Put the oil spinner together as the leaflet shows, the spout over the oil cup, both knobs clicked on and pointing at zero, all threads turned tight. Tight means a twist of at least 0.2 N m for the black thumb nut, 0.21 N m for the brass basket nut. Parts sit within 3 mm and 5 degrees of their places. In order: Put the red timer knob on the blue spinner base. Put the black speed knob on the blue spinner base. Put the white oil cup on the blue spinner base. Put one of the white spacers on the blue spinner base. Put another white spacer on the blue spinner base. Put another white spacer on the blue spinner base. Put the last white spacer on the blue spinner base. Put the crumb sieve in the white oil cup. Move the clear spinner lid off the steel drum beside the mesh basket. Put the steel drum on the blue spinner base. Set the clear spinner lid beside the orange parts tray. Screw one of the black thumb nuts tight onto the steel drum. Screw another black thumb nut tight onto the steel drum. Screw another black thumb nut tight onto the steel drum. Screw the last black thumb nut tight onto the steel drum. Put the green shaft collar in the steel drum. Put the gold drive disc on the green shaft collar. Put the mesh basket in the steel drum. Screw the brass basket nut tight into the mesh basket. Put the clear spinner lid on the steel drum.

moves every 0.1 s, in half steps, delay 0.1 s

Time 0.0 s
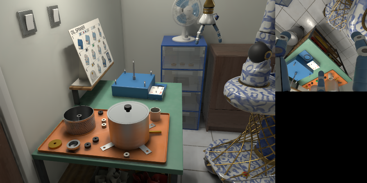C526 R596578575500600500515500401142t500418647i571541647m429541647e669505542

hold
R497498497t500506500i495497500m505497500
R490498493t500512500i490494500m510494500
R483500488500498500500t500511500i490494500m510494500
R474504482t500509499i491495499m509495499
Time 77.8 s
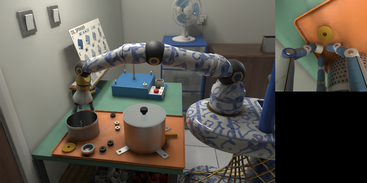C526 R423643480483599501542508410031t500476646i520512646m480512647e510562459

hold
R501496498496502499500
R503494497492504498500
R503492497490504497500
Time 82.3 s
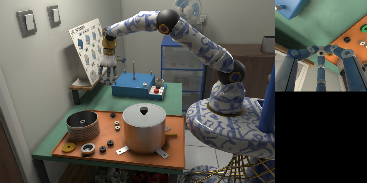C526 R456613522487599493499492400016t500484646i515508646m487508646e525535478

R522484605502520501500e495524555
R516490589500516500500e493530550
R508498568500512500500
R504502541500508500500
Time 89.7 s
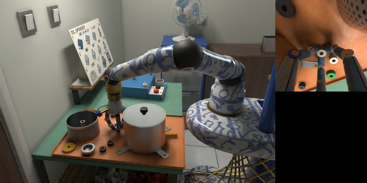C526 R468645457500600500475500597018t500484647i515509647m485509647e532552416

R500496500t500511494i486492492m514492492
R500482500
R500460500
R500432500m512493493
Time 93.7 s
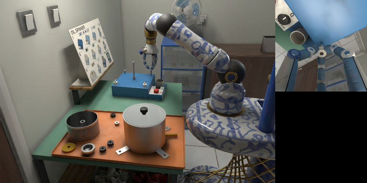C526 R515619576500600500475500597015t500485646i515508646m487508646e527542497

R500514500
R500504500
hold
hold
R500514500e492512500
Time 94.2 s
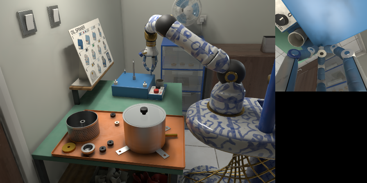C526 R515621576500600500475500597015t500485646i515508646m487508646e526543497

R500530500
R500536500
R502530501t500507496i489494494m508495496
R500518500t500502499i496498498m503498499
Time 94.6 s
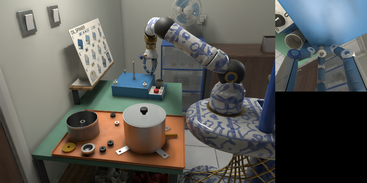C526 R515627576500600500475500597015t500485646i515508646m487508646e525546498

Rt500499500i501500500m499500500
Rt500499500i501501500m499501500
Rt500498500i502501500m499501500
Rt500498500i502501500m498501500
Rt500495500i504503500m496503500
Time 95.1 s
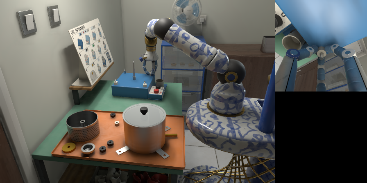C526 R515628576500600500475500597020t500483646i517509646m485509646e524546498

Rt500495500i505503500
Rt500495500i504503500
Rt500498500i502501500
Ri500500501
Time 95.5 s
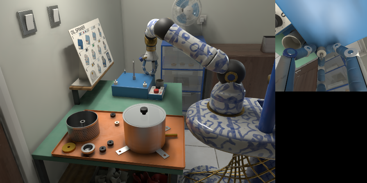C526 R515628576500600500475500597030t500477646i521512646m481511646e524546498

Ri499500500
Rt500502499i497499499m503498499
Rt500500501i499500500m499500500
hold
R501496498t500499501m498501501
R501478498t500499500
R500454494
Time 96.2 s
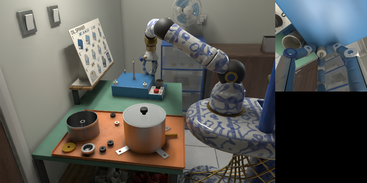C526 R515627576500600500475500597030t500477647i520512646m480512646e525545497

R497432476
R493420456e509458452
R487428427e508454429
R482448402e509454411
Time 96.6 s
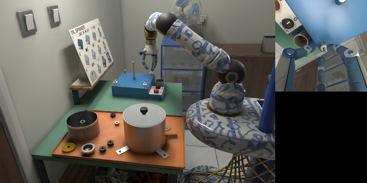C526 R514613569500600501475499597030t500477647i520512647m480512647e527536487

R478472388e510460400
R472490382e513468399
R468506381e513478404
R466516382e514486408
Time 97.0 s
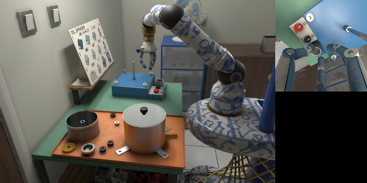C526 R508608546499600501475499597030t500477647i520512647m480512647e530529466

R463524384e512494414
R460528387e511500418
R455532390e509508425
R452534391e509512430
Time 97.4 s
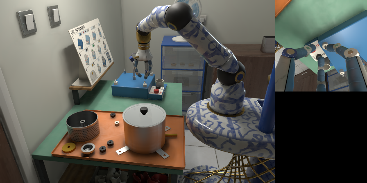C526 R500613522500600501475499597030t500477647i520512647m480512647e532529448

R450538392e508518435
R449538396e504522440
R446538399e501526444
R441538400e499530449
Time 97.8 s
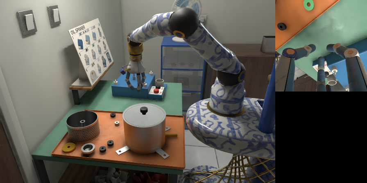C526 R489621500500600500475500597030t500477647i520512647m480512647e533534435

R439540401e495534455
R436540404e492538460
R438540409e490540465
R440538418e487540473
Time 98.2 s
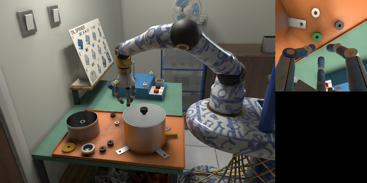C526 R476630479501600500475500597030t500477647i520512647m480512647e531542425

R453534437e487534481
R465528458
R482516478
hold
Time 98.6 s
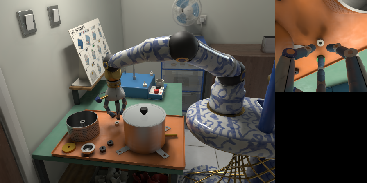C526 R466636467501600500475500597030t500477647i520512647m480512647e529548422

hold
hold
R501508503
R503520503
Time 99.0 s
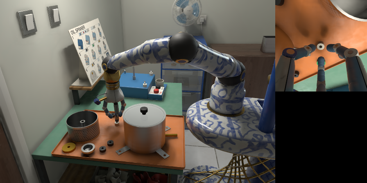C526 R466637467500600500475500597030t500477647i520512647m480512647e529548422

R504530501
R502534501t500503500i498499500m503498500
R501528503t500505500i496497500m505497500
R502522501t500505500
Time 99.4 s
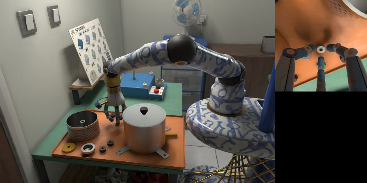C526 R467643467500600500475500597028t500478647i519511647m481511647e528550423

R502510501t500505500i496497500m505497500
Rt500505500i496498500m505497500
Rt500505500i495498500m505497500
Rt500502499i496498498m504498498
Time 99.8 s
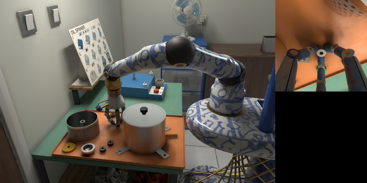C526 R467645467500600500475500597018t500483647i516509647m486508648e527551423

Rt500506496i491495495m509495494
Rt500510494i487492492m513492491
R500498500t500511494i486492492m514492492
R499488504t500510495m513493493
